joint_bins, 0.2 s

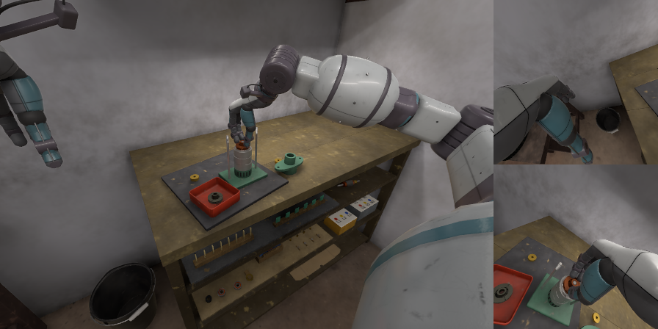R joints -5 84 57 119 68 -75 41, 625 -553 157, 3 -1 -100, 96 -28 3, 20, tips 21 37 153, 33 76 154, 9 78 154. L joints 141 20 -80 103 70 -96 81, 720 -108 283, 0 0 -100, -100 0 0, 119, tips 22 14 152, 30 -130 154, 6 -130 154. Torso joints 278. Camera 232 -70 449, 52 -67 -53, -79 -61 0

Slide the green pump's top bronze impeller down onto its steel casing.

128 128 128 128 128 128 128 35 128 126 128 129 130 128 128 131 128 128 128 128 128 128 128 128 255 128 128 128 128 128 128 128 128 128 128
